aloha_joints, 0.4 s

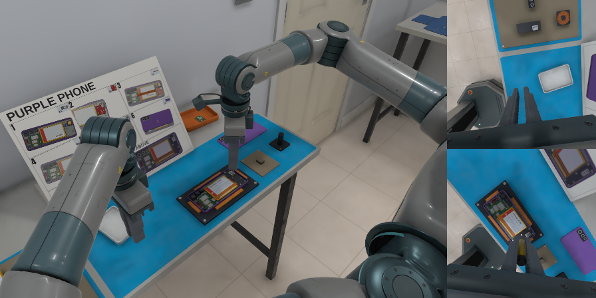R joints 100 10 -87 99 -80 93 -135, 529 57 928, 0 0 -100, 70 -71 0, 14. L joints 101 64 -87 116 -80 100 -39, 513 372 940, 0 0 -100, 100 -2 0, 13. Torso joints 579. Base. Camera 83 537 1545, 53 -53 -66, -70 -71 0
[1.771, 1.125, -1.522, 2.017, -1.397, 1.738, -0.684, 0.10, 1.741, 0.172, -1.526, 1.732, -1.398, 1.616, -2.350, 0.11, 0.579, 0.000, 0.000, 0.000]

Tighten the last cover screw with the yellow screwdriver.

[1.769, 1.123, -1.523, 2.013, -1.398, 1.737, -0.687, 0.10, 1.771, 0.171, -1.585, 1.730, -1.376, 1.563, -1.588, 0.00, 0.579, 0.000, 0.000, 0.000]
